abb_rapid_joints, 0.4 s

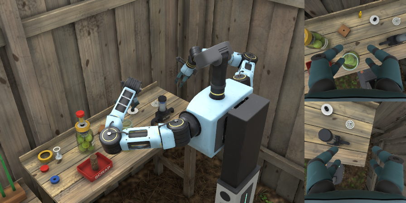R joints 76 72 -62 129 73 -91 132, 464 -267 252, 44 -4 -90, 18 -98 12, 77, tips 19 -47 130, 19 46 131, -19 45 131, -19 -46 131. L joints 79 51 -66 120 -112 86 -43, 510 142 257, 48 -15 -86, -30 -95 0, 54, tips 19 35 131, 19 -35 131, -19 -35 131, -19 35 131. Torso joints 717. Base. Camera -592 1031 1278, 58 -57 -58, -72 -70 -3
T_ROB_R: MoveAbsJ [76.4,71.7,-62.0,128.6,73.5,-91.0,131.8], vmax, fine, tool0;
T_ROB_R: g_MoveTo 76.7;
T_ROB_R: Set_thumb [18.8,-46.6,130.5];
T_ROB_R: Set_index [18.6,46.3,130.6];
T_ROB_R: Set_middle [-18.6,45.4,130.8];
T_ROB_R: Set_ring [-18.6,-46.0,130.9];
T_ROB_L: MoveAbsJ [78.9,51.0,-66.0,119.5,-111.6,86.1,-42.8], vmax, fine, tool0;
T_ROB_L: g_MoveTo 54.1;
T_ROB_L: Set_thumb [18.8,35.0,131.2];
T_ROB_L: Set_index [18.6,-35.3,131.2];
T_ROB_L: Set_middle [-18.6,-34.6,131.0];
T_ROB_L: Set_ring [-18.6,34.6,131.2];
Set_torso [717.1];
Set_base [0.0,0.0,0.0];

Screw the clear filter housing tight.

Stop;
